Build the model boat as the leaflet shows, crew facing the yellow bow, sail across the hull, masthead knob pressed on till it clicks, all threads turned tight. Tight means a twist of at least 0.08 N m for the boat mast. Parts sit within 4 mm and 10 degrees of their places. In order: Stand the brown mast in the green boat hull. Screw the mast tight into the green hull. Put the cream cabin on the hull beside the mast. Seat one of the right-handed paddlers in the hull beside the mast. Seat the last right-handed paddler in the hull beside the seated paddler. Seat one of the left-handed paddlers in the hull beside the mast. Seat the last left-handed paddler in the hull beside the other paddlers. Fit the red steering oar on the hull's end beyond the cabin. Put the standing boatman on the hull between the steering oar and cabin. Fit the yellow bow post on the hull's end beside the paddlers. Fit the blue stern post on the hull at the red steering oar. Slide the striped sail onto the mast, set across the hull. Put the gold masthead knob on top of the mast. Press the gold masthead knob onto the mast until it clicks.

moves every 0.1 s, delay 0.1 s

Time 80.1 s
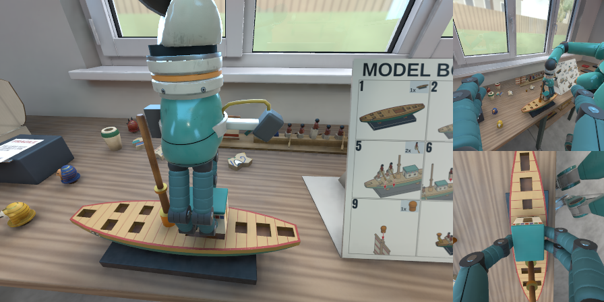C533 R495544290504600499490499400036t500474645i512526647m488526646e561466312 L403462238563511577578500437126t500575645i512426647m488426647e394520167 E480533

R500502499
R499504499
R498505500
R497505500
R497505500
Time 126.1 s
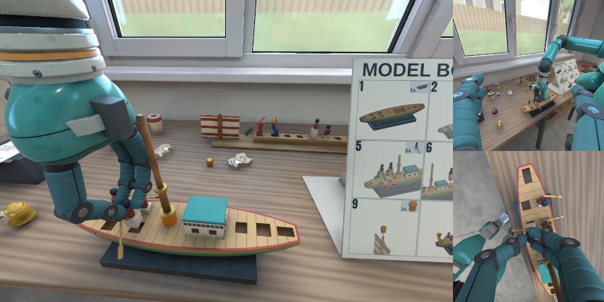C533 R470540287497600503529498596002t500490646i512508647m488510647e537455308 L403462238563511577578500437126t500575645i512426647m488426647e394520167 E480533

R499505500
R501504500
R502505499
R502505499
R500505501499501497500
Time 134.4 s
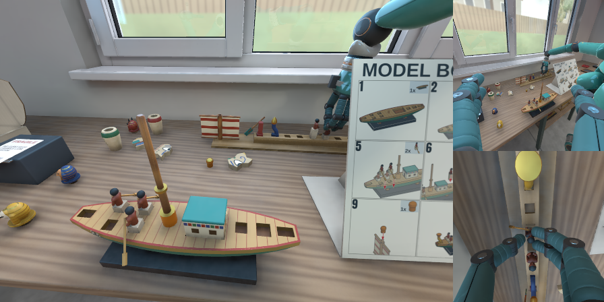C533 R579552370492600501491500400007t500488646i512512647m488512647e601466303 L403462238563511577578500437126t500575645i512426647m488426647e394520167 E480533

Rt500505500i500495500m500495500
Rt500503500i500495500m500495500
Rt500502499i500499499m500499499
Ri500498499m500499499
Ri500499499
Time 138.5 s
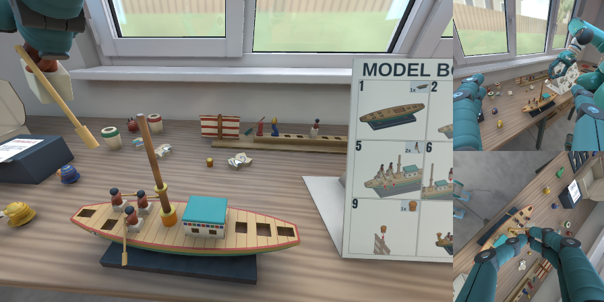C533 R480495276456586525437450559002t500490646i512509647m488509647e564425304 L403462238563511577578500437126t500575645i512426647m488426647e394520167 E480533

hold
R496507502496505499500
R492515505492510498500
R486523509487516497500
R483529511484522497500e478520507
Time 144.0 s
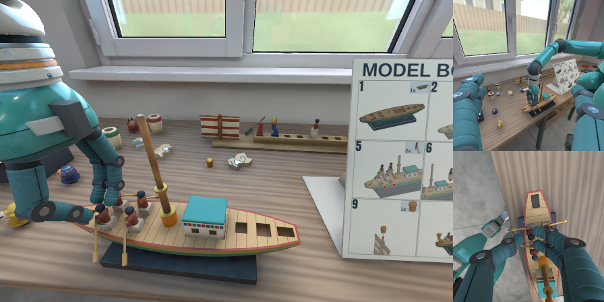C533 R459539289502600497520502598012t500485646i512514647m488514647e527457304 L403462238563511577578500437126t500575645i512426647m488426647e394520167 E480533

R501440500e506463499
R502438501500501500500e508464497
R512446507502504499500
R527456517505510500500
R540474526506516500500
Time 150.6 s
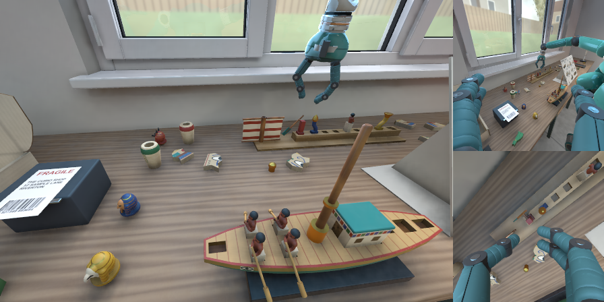C533 R561535375499600506583504444026t500478646i512521647m488521647e592457307 L403462238563511577578500437126t500575645i512426647m488426647e394520167 E480533

R501528509494508500500
R500518503498503500500
R502508501
hold
hold
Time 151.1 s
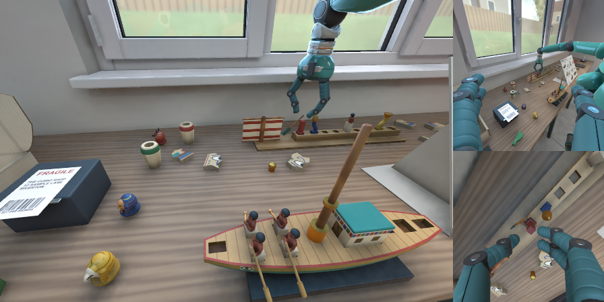C533 R561544377500600500579500439026t500478646i512521647m488521647e584464310 L403462238563511577578500437126t500575645i512426647m488426647e394520167 E480533

hold
hold
hold
R501500500
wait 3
R500509500500501499500t500502499i500498499m500498499
R500518500500501498500
R499520500
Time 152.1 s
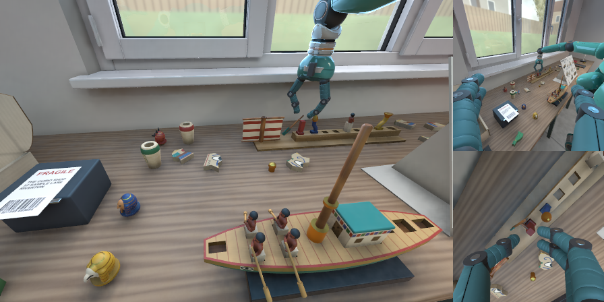C533 R561546378501600500578499438025t500479645i512520647m488520647e583467310 L403462238563511577578500437126t500575645i512426647m488426647e394520167 E480533

R499515501t500501500
R500509500i500499500
Re498499501
hold
hold
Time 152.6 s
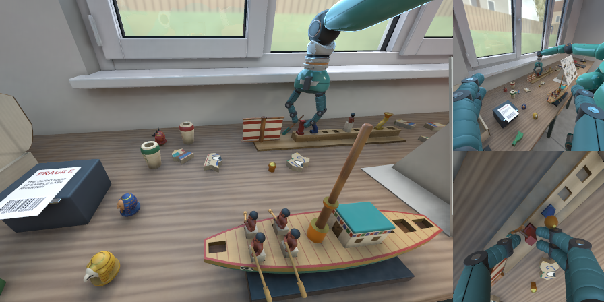C533 R561552378502600500578499438022t500480645i512519646m488519646e581469310 L403462238563511577578500437126t500575645i512426647m488426647e394520167 E480533

hold
Rt500502500i500498500m500498500
Rt500504500i500496500m500496500
hold
Rt500504500i500496500m500496500
Rt500504500i500496500m500496500
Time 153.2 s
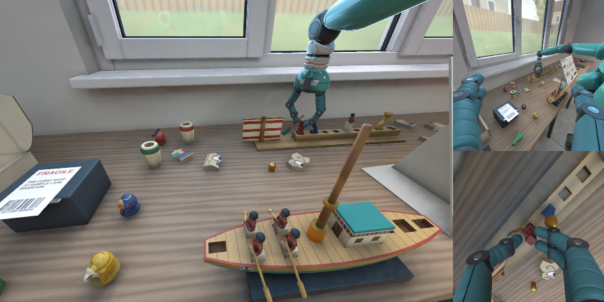C533 R561552377502600500578499438014t500484645i512515646m488515646e581469310 L403462238563511577578500437126t500575645i512426647m488426647e394520167 E480533

Ri500496500
Rt500504500i500496500m500496500
Rt500504500i500496500m500496500
Rt500499500i500496500m500496500
Rt500501499i500499499m500499499
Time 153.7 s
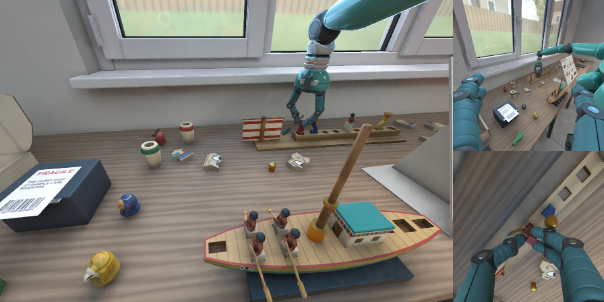C533 R561552378502600500578499438007t500487646i512511647m488512647e581469310 L403462238563511577578500437126t500575645i512426647m488426647e394520167 E480533

Rt500505498i500497499m500498499
Ri500498499
Rt500506498
Ri500497499m500497499
Ri500496499m500496499
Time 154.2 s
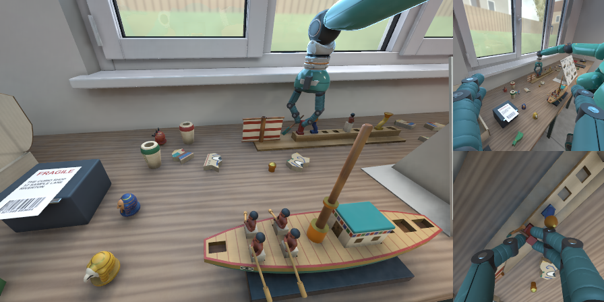C533 R561552378502600500578499438006t500488645i512511646m488512646e581469310 L403462238563511577578500437126t500575645i512426647m488426647e394520167 E480533

R500499500
R500495500
R500486500
R500474500
R499457499500499500500
R497443495500497500500
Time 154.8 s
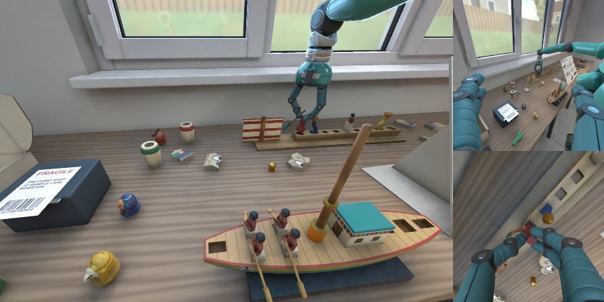C533 R561543377502600500578499438006t500488645i512511647m488512647e585462310 L403462238563511577578500437126t500575645i512426647m488426647e394520167 E480533

R491443484501489502500e523460489
R484451471503481503500
R478463460504475503500
R473471454505470503500
R470475451506468503500
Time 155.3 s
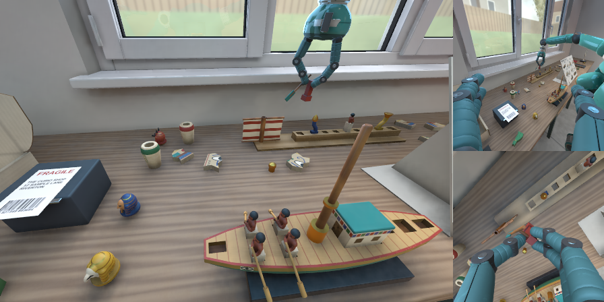C533 R553517364497600505594505465006t500488645i512511647m488511647e600444301 L403462238563511577578500437126t500575645i512426647m488426647e394520167 E480533

R469475449506467503500
R470476448507467502500
R469476447508467501500
R469476448508467500500e508486489
R470476449509467500500e504485491
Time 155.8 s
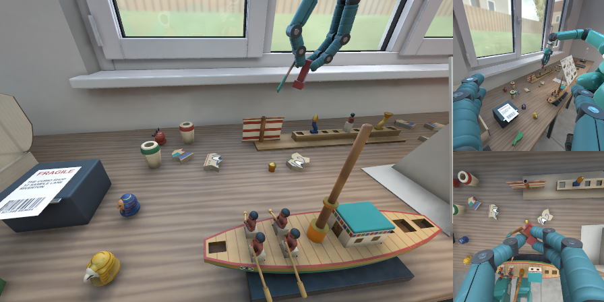C533 R536504336487598515596508527006t500488645i512510647m488511647e609437293 L403462238563511577578500437126t500575645i512426647m488426647e394520167 E480533

R470476449510468500500
R470476448510468499500
R470475448511468498500
R469476448511468497500
R469476449512469497500
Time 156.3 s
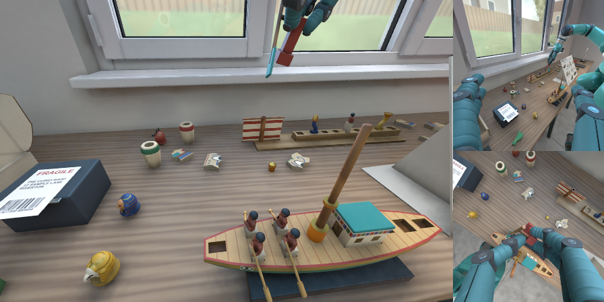C533 R519490308477594524562495578006t500488645i512510647m488511647e606429292 L403462238563511577578500437126t500575645i512426647m488426647e394520167 E480533

R470476450513470497500e472477505
R477482460510476497500e475479503
R485488474506484498500
R493494488503492499500
hold
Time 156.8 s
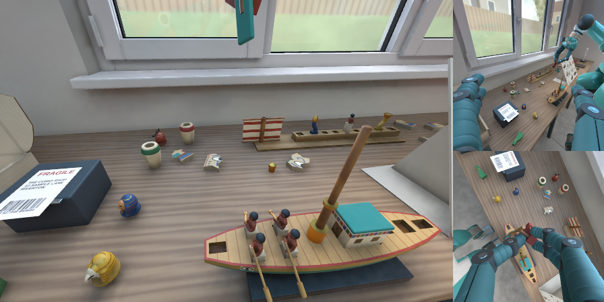C533 R507480288470591530523476594006t500488645i512510647m488511647e595421294 L403462238563511577578500437126t500575645i512426647m488426647e395520167 E480533

hold
R500500500
hold
B499498501
B498495502
B496491504
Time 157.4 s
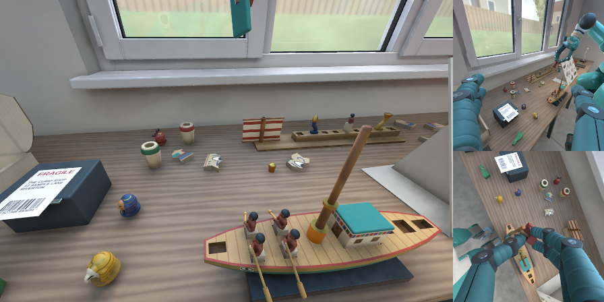C533 R507480287470591530522476594006t500488645i512510647m488511647e595421294 L403462238563511577578500437126t500575645i512426647m488426647e395520167 E480533

B494486505
B492482507
B491478509
B490475510
B488472511
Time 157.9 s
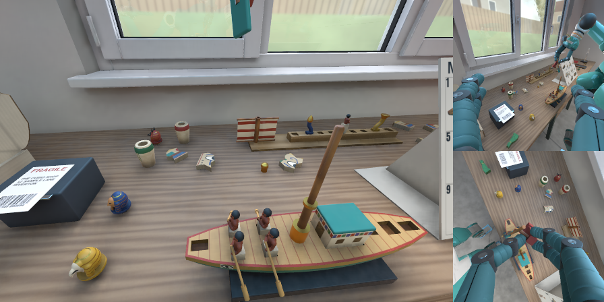C533 R507480287470591530522476594006t500488645i512510647m488511647e596421294 L403462238563511577578500437126t500575645i512426647m488426647e396520167 E480533

B487470513
B487467514
B486465514
B485464515
B484463516
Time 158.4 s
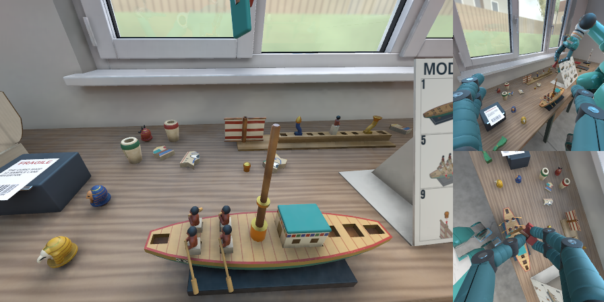C533 R507480287470591530522476594006t500488645i512510647m488511647e596421294 L403462238563511577578500437126t500575645i512426647m488426647e397520166 E480533

Rt500504499i500496498m500496498 B484462516
B484462515
B485462515
B485463515
B486465514
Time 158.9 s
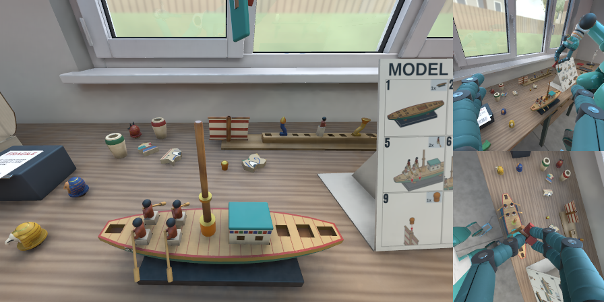C533 R507480287470591530522476594006t500487645i512510646m488511646e596421294 L403462238563511577578500437126t500575645i512426647m488426647e397520167 E480533

B486467514
B487469513
B488472512
B489475510
B491478509
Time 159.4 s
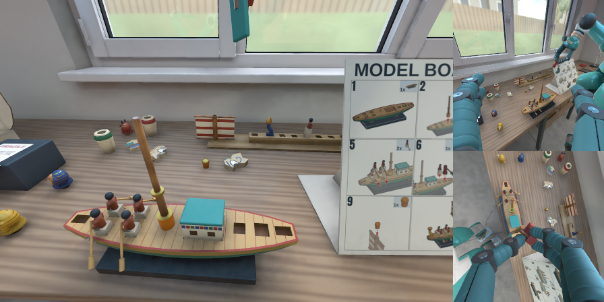C533 R507480287470591530522476594006t500487645i512510646m488511646e595421294 L403462238563511577578500437126t500575645i512426647m488426647e396520167 E480533

B493482508
B494486506
B495490504
B497494502
hold
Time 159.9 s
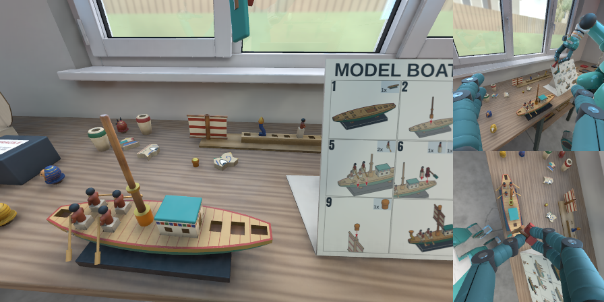C533 R507480287470591530522476594006t500487645i512510646m488511646e595421294 L403462238563511577578500437126t500575645i512426647m488426647e394520167 E480533

hold
R499513501500495497500
R500527501499488494500
R500543502498481491500
R500554503498476489500
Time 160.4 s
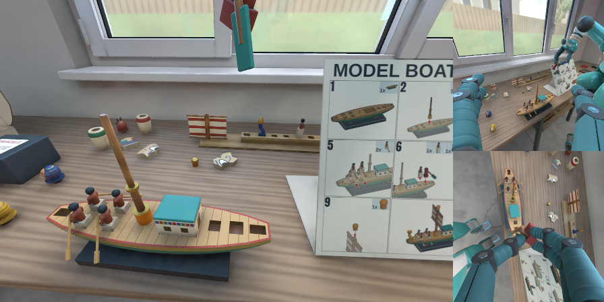C533 R507488288472593526509476597006t500487645i512510646m488511646e592426298 L403462238563511577578500437126t500575645i512426647m488426647e394520167 E480533

R499560503497474488500e484529520
R499560502496473489500e483530518
R499559502496472490500e484533516
R500559502495473492500e485535514
R500555502496478494500
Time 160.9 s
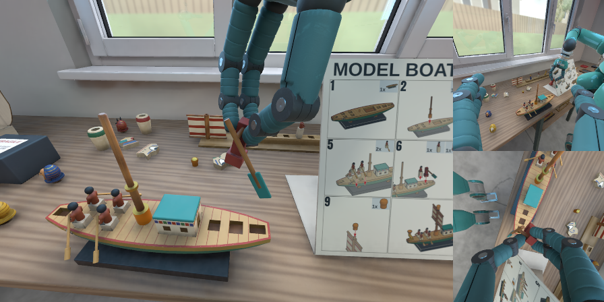C533 R507521288484598507457486589006t500487645i512510646m488511646e583444307 L403462238563511577578500437126t500575645i512426647m488426647e394520167 E480533

R500552501497483496500
R499534501498491498500
R500520501
R500508500
hold
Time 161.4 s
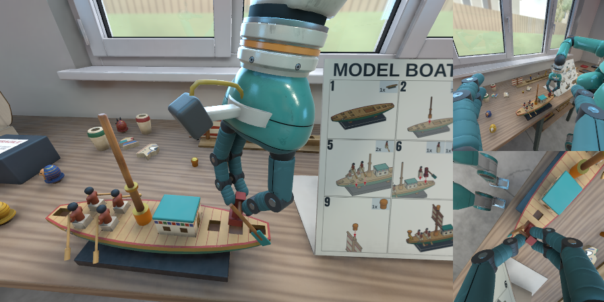C533 R507541289489599500439493579006t500487645i512510646m488511646e579455310 L403462238563511577578500437126t500575645i512426647m488426647e394520167 E480533

hold
hold
R500501498500499500500
R499502497500499499500
R500503498
R501504501
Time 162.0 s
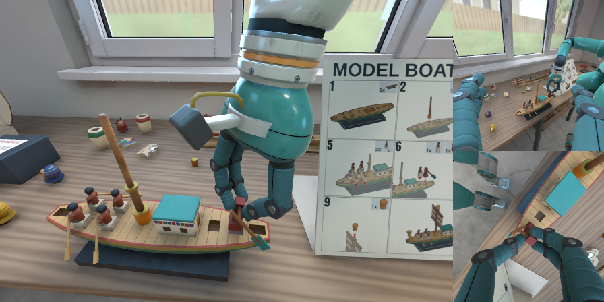C533 R507541288489599500438494578006t500487645i512510646m488511646e578455311 L403462238563511577578500437126t500575645i512426647m488426647e394520167 E480533

R502505501
R502505501500500499500
R499504500500500496500
R495503500499500493500
R495502500499500494500
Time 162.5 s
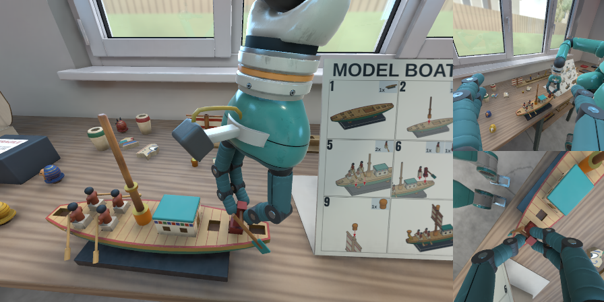C533 R507544288494600499438496578006t500487645i512510646m488511646e574457311 L403462238563511577578500437126t500575645i512426647m488426647e394520167 E480533

hold
hold
hold
R500501500
R499502500500500499500
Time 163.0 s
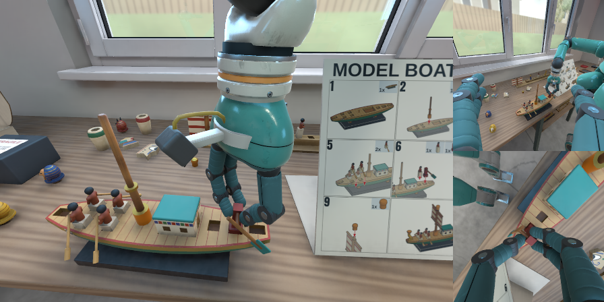C533 R506544288497600499438499579006t500487645i512510646m488511646e572457312 L403462238563511577578500437126t500575645i512426647m488426647e394520167 E480533

R499503500500500498500
R499503500500500498500t500505498i500498499m500497499
hold
R500501500500500499500
hold
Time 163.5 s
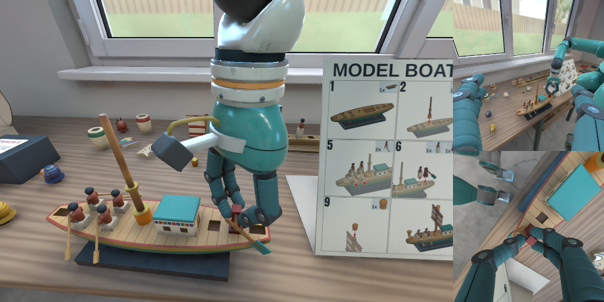C533 R506545288500600499438501579006t500488645i512510646m488511646e570457312 L403462238563511577578500437126t500575645i512426647m488426647e394520167 E480533

hold
Rt500502499i500498500m500499500
Rt500499500i500499500m500499500
Rt500498500i500502500m500501500
Rt500497500i500503500m500503500
R500501500t500497500i500505500m500505500
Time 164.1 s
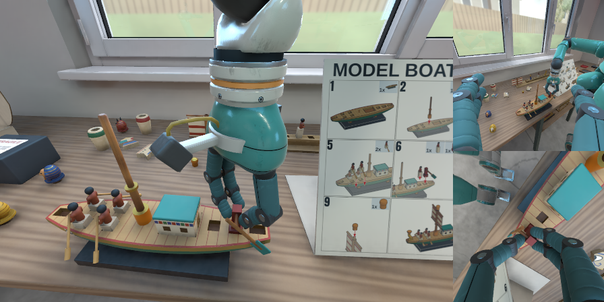C533 R506545288500600499438501579009t500486645i512512646m488512646e570457312 L403462238563511577578500437126t500575645i512426647m488426647e394520167 E480533

Rt500494500i500507500m500508500
Ri500506500m500506500
Rt500496500i500505500
Rt500498500
hold
hold
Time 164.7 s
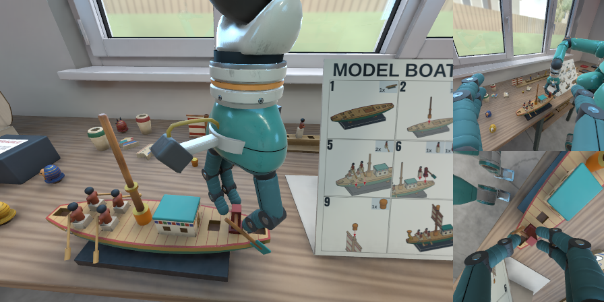C533 R506545288500600499438501579023t500479645i512520646m488520646e570457312 L403462238563511577578500437126t500575645i512426647m488426647e394520167 E480533

hold
R500493500
R500481500
R500464500e506474496
R500449500e508464494
R500440500e510462491
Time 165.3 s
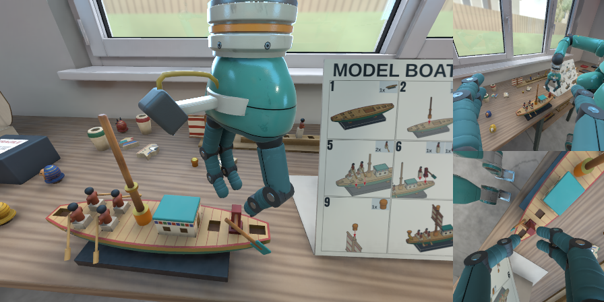C533 R506531288500600499438501579023t500479645i512520646m488520646e573447310 L403462238563511577578500437126t500575645i512426647m488426647e394520167 E480533

R501440499e511465490
R501437500
R501439501500499500500
R507443508502494500500
R518454519506486499500
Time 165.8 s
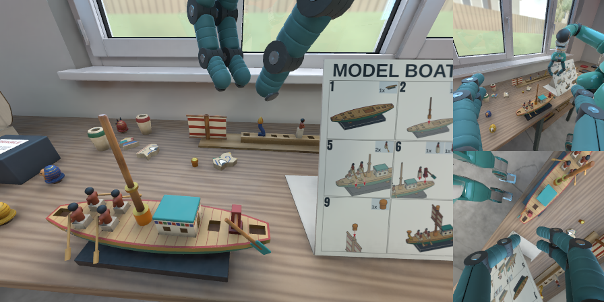C533 R507498289500600501435499576024t500479645i512520646m488520646e580430304 L403462238563511577578500437126t500575645i512426647m488426647e395520167 E480533

R529470530509479499500
R536488538511474498500e541501486
R540502542513472496500e542507485
R541506544514471495500e541510483
R539506543513471494500e539512482
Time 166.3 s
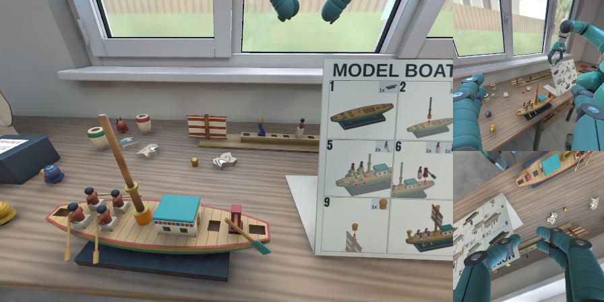C533 R526491310499598521408491537024t500479645i512520646m488520646e601431296 L403462238563511577578500437126t500575645i512426647m488426647e394520167 E480533

R540507542513471492500e537512480
R540506543514471491500e534509477
R540507543514472490500
R539508543513472488500
R538510543512472487500
